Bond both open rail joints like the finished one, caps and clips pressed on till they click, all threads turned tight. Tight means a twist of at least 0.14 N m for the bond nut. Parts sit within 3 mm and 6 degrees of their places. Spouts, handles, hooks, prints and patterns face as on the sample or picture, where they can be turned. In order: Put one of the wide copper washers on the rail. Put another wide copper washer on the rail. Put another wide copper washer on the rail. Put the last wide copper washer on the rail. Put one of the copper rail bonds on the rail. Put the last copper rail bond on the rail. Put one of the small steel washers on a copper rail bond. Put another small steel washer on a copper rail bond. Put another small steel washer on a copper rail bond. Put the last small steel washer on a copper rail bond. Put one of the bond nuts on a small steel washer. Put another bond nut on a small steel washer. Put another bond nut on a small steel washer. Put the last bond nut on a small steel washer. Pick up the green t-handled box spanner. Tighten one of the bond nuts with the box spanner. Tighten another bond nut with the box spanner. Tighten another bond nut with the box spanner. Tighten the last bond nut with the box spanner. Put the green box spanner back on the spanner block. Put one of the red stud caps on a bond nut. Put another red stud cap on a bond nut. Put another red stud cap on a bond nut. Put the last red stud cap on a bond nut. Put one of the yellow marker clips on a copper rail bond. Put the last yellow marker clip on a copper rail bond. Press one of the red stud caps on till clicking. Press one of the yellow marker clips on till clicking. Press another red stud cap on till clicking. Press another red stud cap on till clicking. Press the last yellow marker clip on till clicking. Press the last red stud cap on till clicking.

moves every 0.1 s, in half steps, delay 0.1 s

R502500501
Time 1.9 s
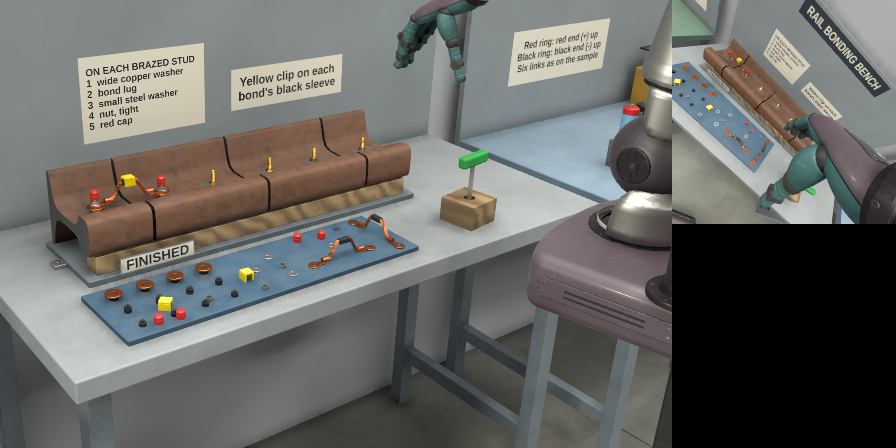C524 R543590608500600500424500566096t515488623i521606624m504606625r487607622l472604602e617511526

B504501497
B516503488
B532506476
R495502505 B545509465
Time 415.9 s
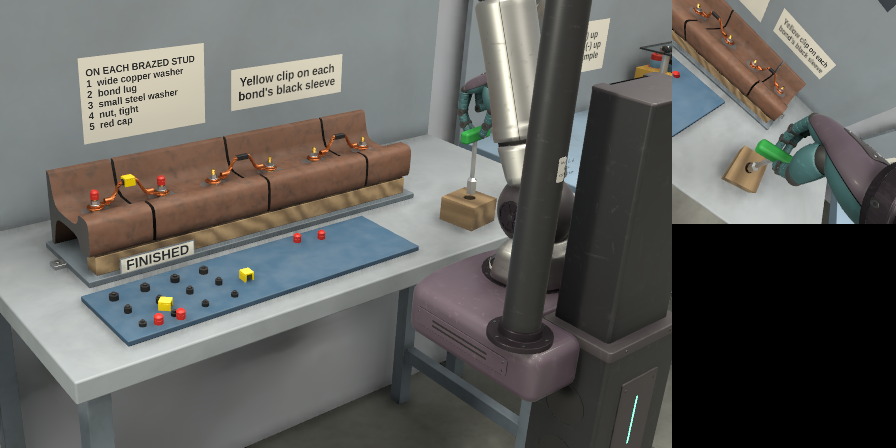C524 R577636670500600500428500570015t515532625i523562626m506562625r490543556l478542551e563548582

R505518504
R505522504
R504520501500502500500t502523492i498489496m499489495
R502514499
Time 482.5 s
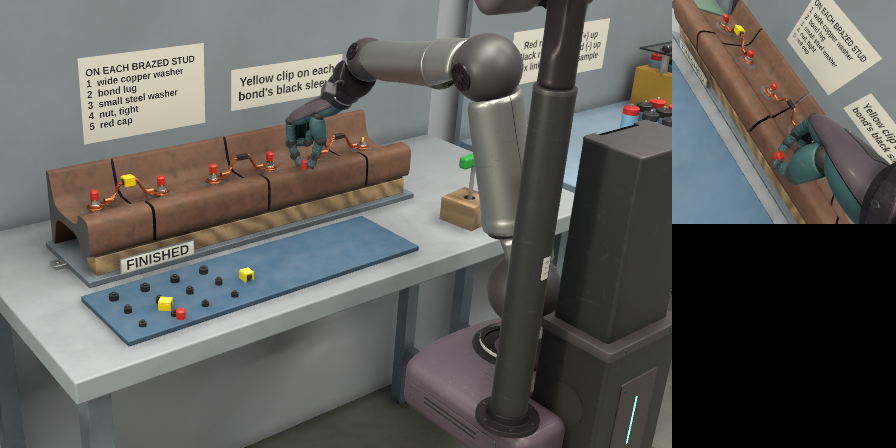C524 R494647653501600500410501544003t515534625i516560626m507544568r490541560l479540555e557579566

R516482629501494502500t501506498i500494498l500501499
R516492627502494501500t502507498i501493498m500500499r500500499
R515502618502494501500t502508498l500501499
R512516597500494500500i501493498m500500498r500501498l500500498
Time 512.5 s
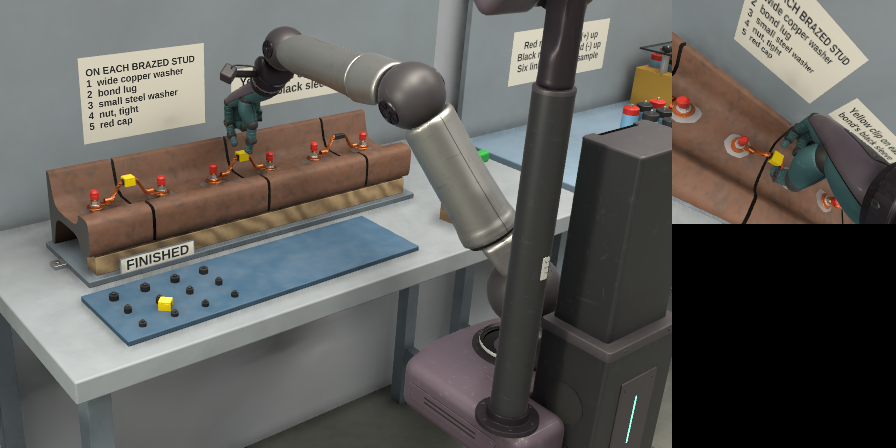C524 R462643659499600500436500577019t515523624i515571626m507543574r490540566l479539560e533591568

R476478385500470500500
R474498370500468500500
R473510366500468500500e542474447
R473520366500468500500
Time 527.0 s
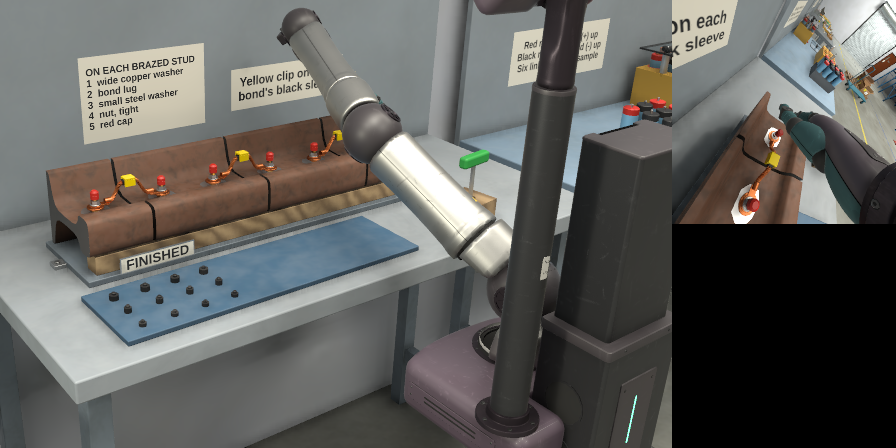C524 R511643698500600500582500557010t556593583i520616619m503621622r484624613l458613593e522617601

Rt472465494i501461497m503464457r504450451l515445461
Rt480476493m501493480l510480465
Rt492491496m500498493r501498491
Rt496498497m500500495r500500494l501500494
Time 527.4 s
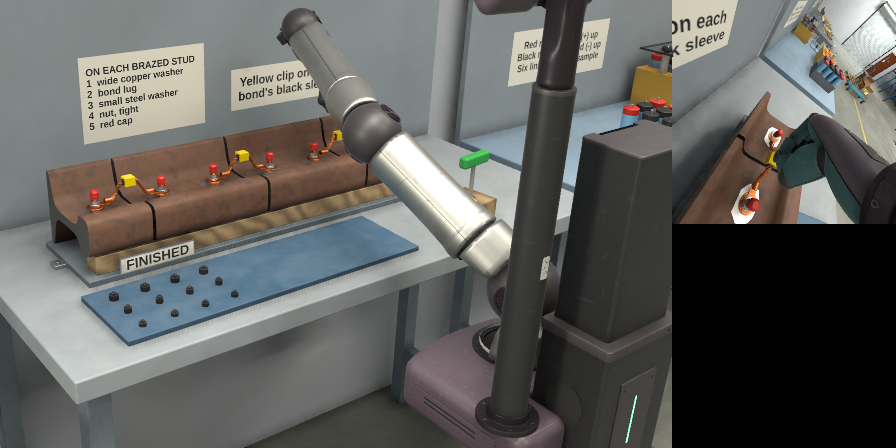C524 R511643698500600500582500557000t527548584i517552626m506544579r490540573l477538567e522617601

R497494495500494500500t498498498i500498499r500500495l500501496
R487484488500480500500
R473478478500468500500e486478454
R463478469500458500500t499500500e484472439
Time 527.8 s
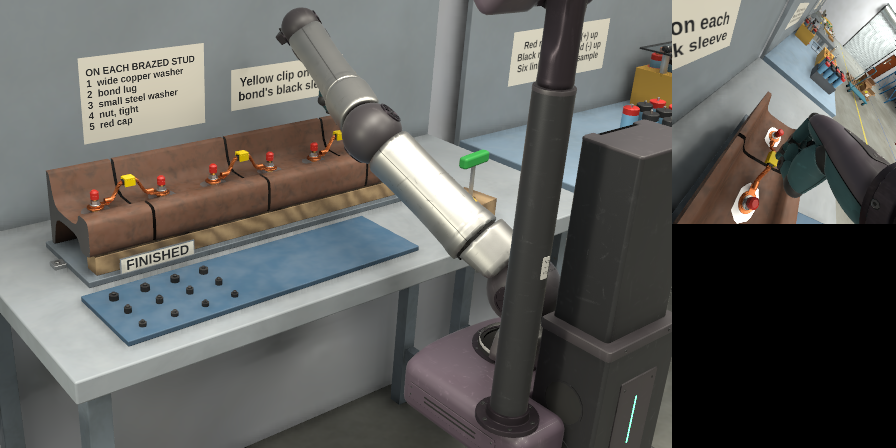C524 R510643698500600500580500560000t522544581i517547624m506544574r490540567l478539560e521616600

R458484465500454500500i500502501e483470433
R456488463500452500500i500502501
R454490462500452500500
R453492462499452502500
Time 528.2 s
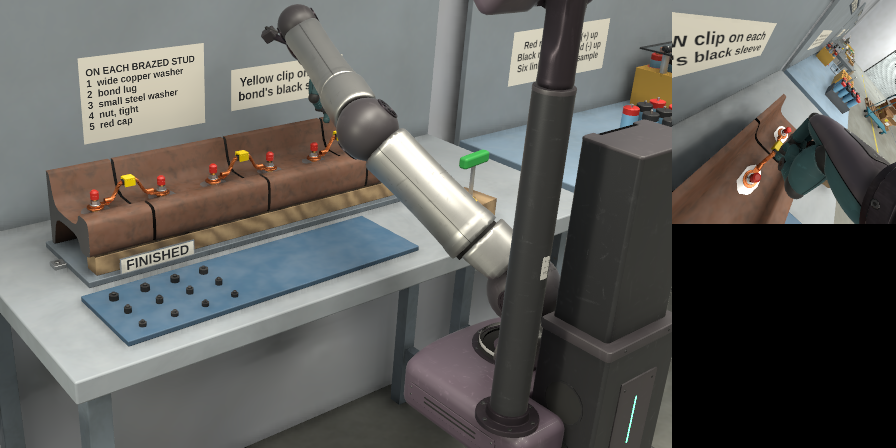C524 R503640692500600499562500578000t521544581i518547624m506544574r490540566l478539560e519611589

R453494462501452502500
R454496462501452502500
R453496462502452501500
R453498462500452500500
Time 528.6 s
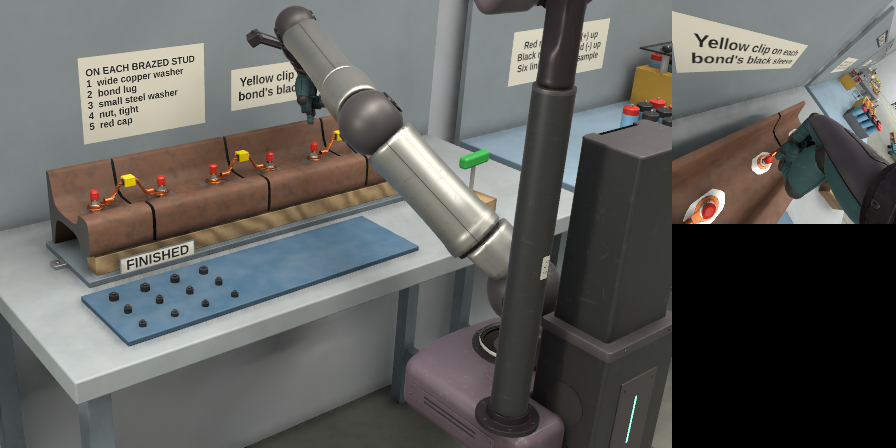C524 R495639686500600500538500592000t521544581i518547624m506544574r490540566l478539560e520605579

R452498464500452500500
R454498464500452500500
R453498462500452500500
R454498462499452502500
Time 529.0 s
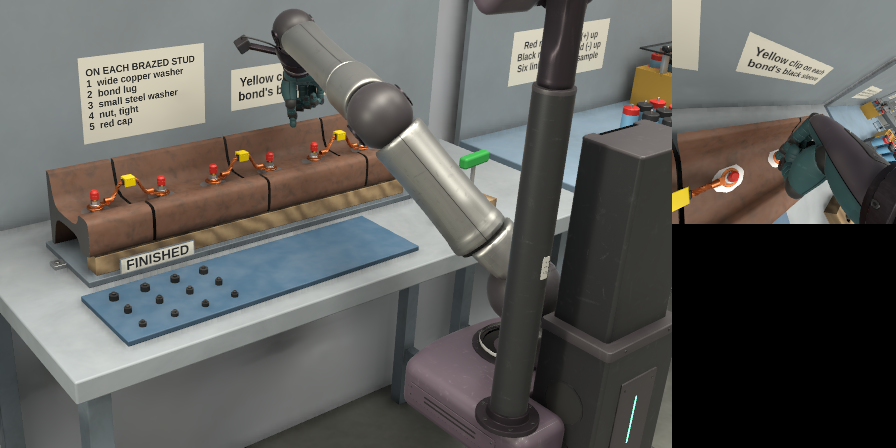C524 R486639680500600500511500599000t521544581i518547624m506544574r490540566l478539560e523600573

R453500462499452502500
R454500462499452502500
R454500462500452500500e520484489
R453500462500452500500
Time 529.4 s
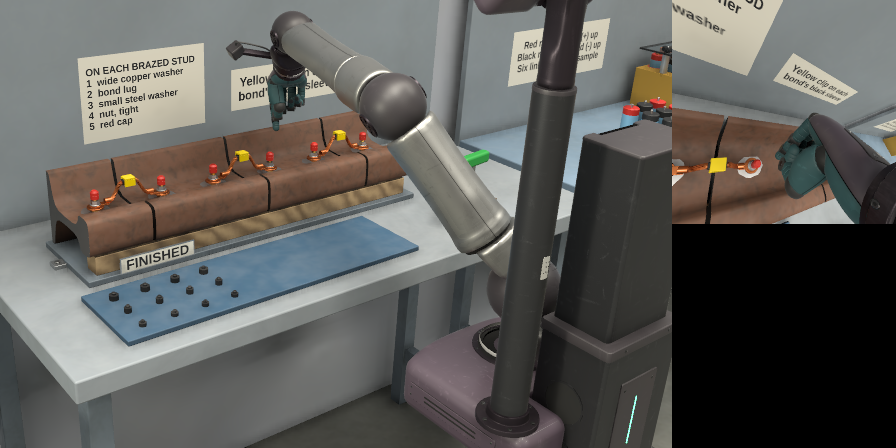C524 R478639674500600499483501599000t521544581i518548624m506544574r490540566l478539560e527595570

R453502462500452500500
R452504464499452502500
R454502464499452502500
R454504464499452502500
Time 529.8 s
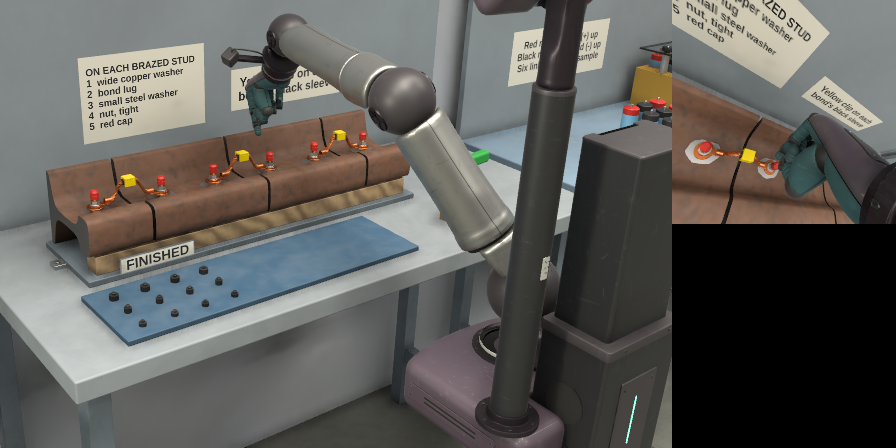C524 R469639668501600500457501590000t521544581i518548624m506544574r490540566l478539560e530593569

R454504462501452502500
R454506462499452502500
R454506462499452502500
R454508464500452500500
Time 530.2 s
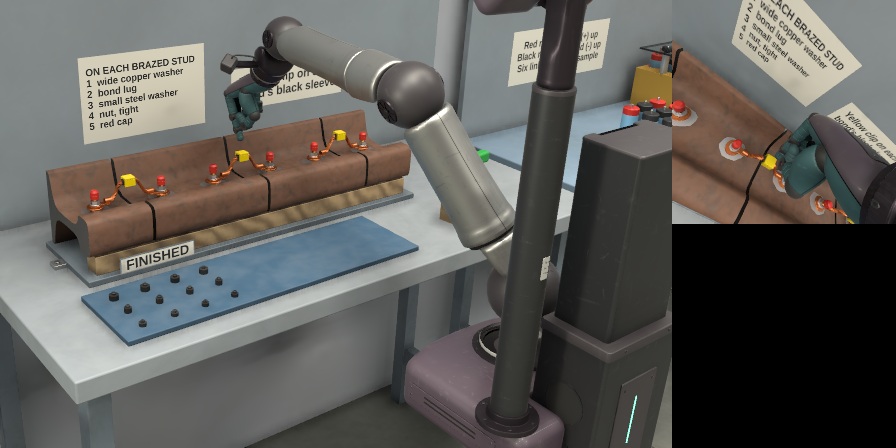C524 R461641661500600500433500575000t521544581i518548624m506544574r490540566l478539560e533591571

R454512464500452500500
R454514462500452500500
R463522469499456502500
R473528478499466502500
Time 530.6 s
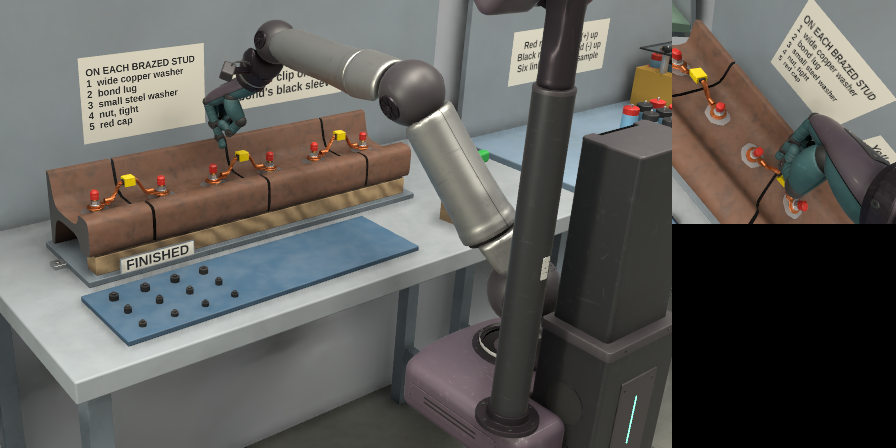C524 R453643655501600500415501553000t521544581i518548624m506544574r490540566l478539560e534592575

R485528487499476502500
R495520495
hold
hold
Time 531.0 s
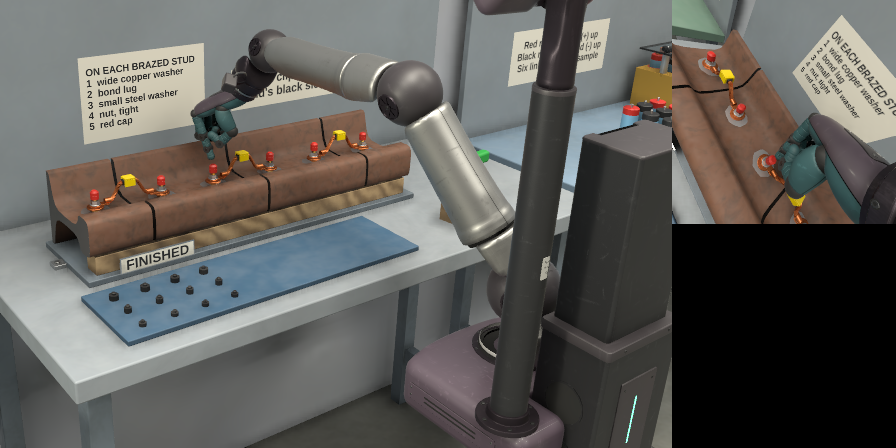C524 R449647653500600500408500539000t521544581i518548624m506544574r490540566l478539560e534593578

R502498499
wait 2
R504500499
R504502499
R504506499
R504510499
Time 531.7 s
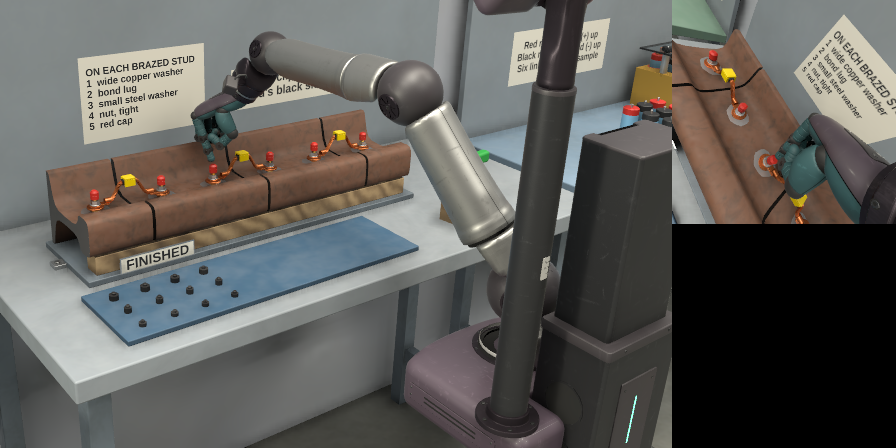C524 R449648652500600500408500538000t521544581i518548624m506544574r490540566l478539560e534593578

R504514499
R507518498e494502492
R509522498e496500493
R509530498
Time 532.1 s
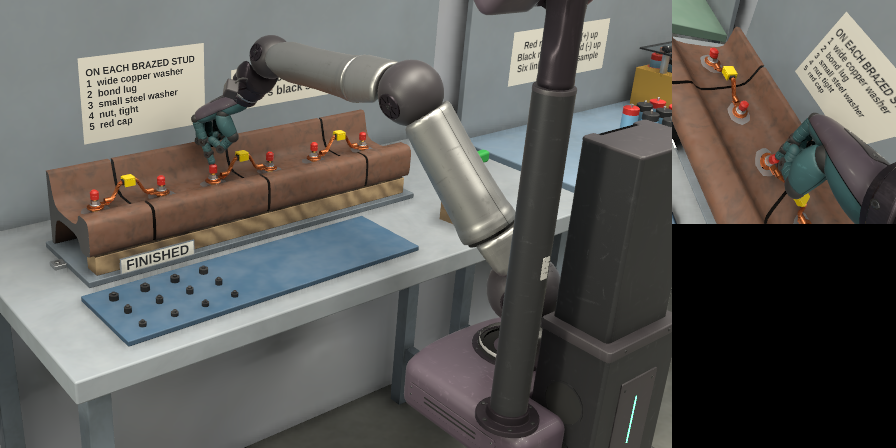C524 R449649652500600500408500538000t521544581i518548625m506544574r490540566l478539560e534592578

R511538499i499500500
R513544499
R515550500
R515556500
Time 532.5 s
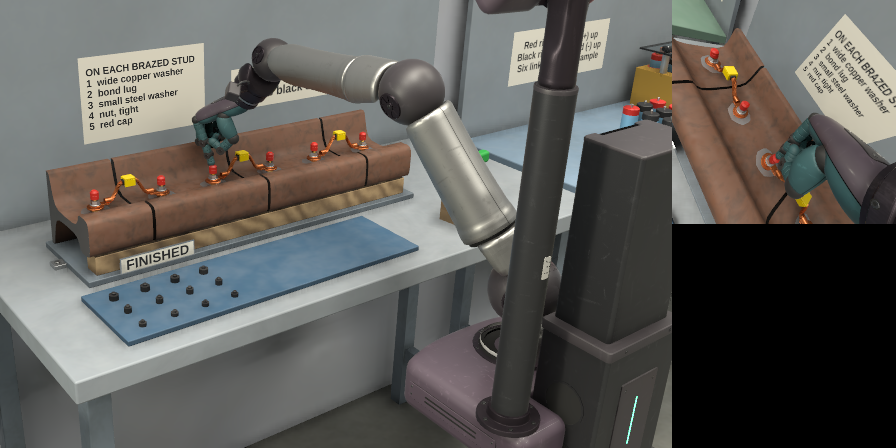C524 R449650652498600501408497538000t521544581i517549625m506544574r490540566l478539560e534592577

hold
R513554499
R510542501
R506526502i500498499
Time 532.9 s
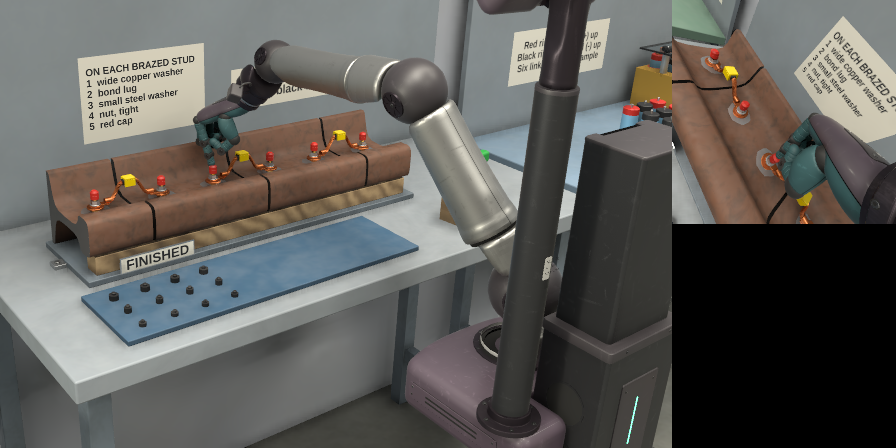C524 R450650652496600502408496538000t521544581i517550625m506544574r490540566l478539560e534591577

R503512503i500497499
R501498502498502493500
R501490502
R504482501i500497499
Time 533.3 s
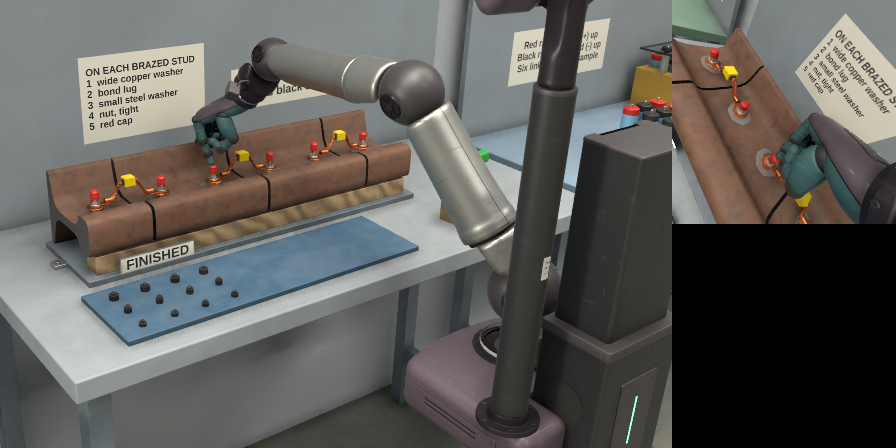C524 R449650652499600500408499538000t521544581i517549625m506544574r490540566l478539560e534592577

R504480501
Ri499500500
Ri500501500
hold
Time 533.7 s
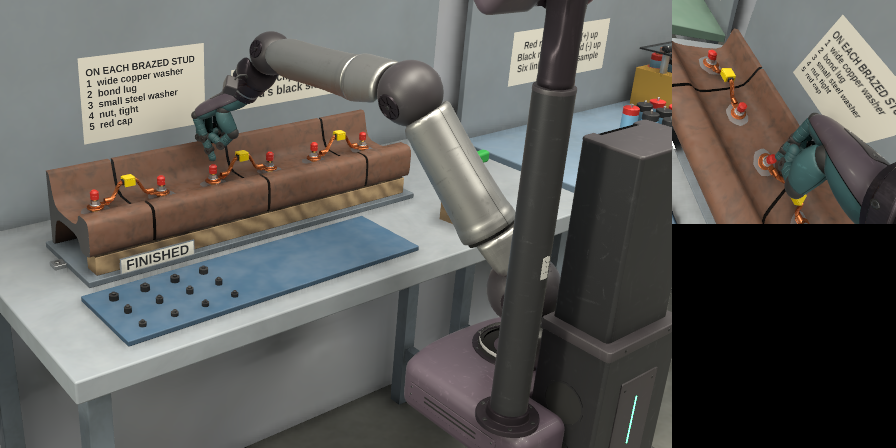C524 R449647652500600500408500539000t521544581i517546624m506544574r490540566l478539560e534592577

hold
R510486503500510500500
R516476509500520500500i500502501
R529468516500532500500
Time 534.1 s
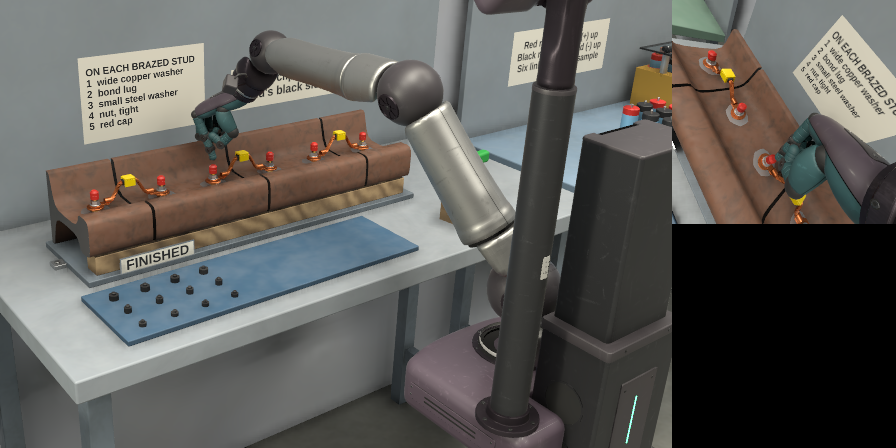C524 R450647653500600500408500540000t521543581i518545624m506544574r490540566l478539560e534592577

R537470523500538500500
R544474527499542502500i499502501
R548480528499544502500
R548486530500544500500
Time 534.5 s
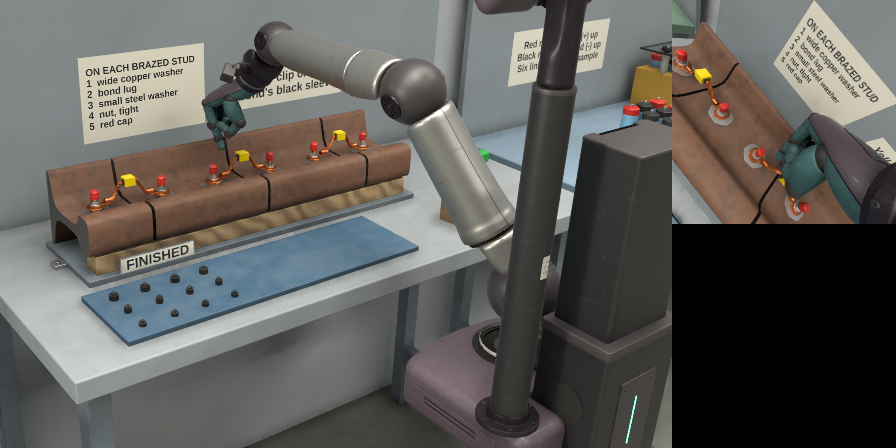C524 R455642656500600500418500557000t521544581i518547624m506544574r490540566l478539560e534591574

R548494530500544500500i500501500
R537508523500536500500e487506480
R527520516500526500500
R515520506501514498500i500502501
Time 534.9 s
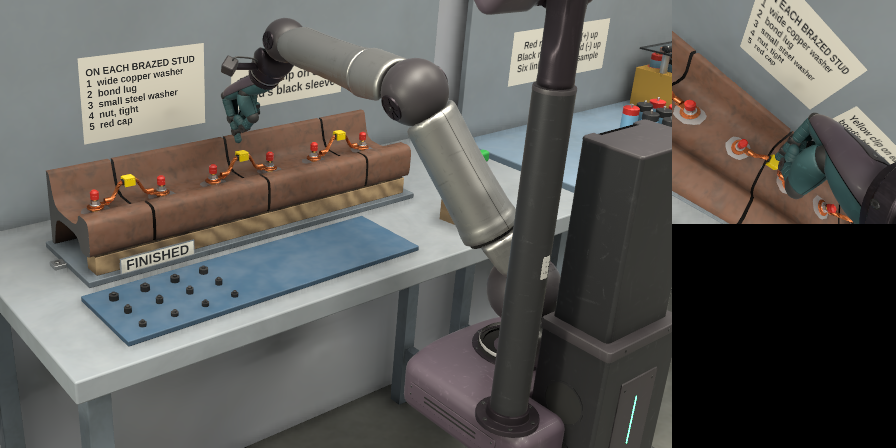C524 R462641661499600500434500576000t521544581i518546624m506544574r490540566l478539560e534590570

Ri500502501
hold
hold
hold
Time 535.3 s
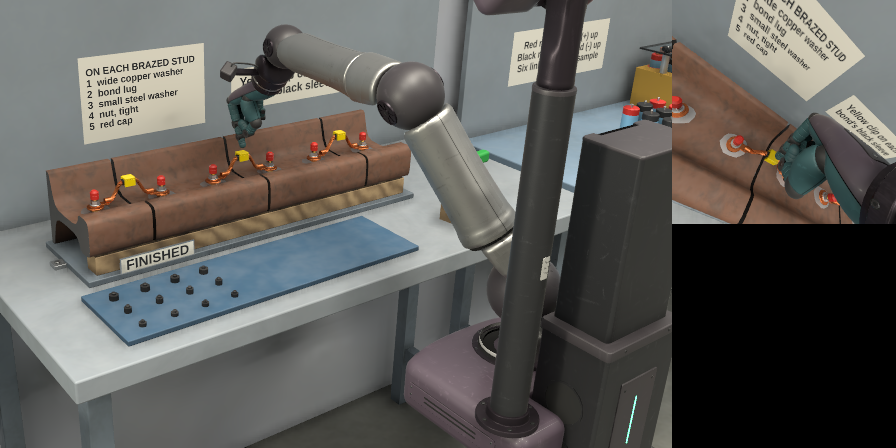C524 R463644662500600500439500579000t521544581i518547624m506544574r490540566l478539560e533591569

R502502501
R502504501
R502508501
R504510501
R504514499
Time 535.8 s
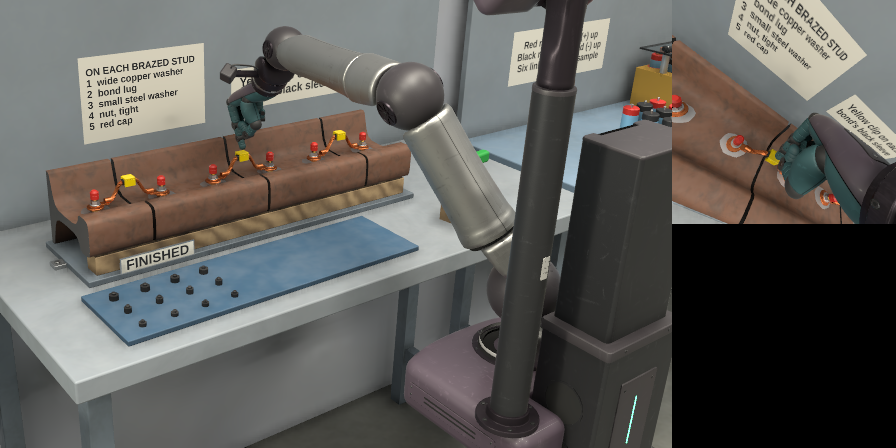C524 R463645662500600500439500579000t521544581i518547624m506544574r490540566l478539560e533591569

R505518497
R505520495
R508530494500500500500i499501500
R508538494
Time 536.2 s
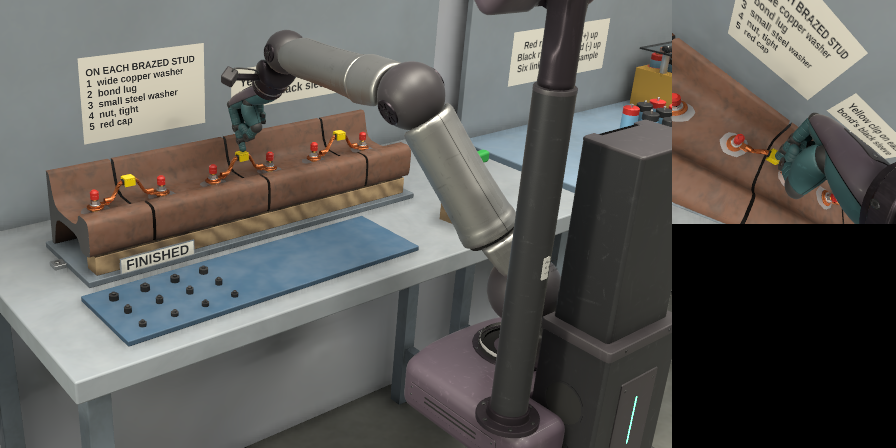C524 R464646662499600501439499579000t521544581i518547624m506544574r490540566l478539560e533591568

R510546494
R510548493
R510554493
R510554493i499503501
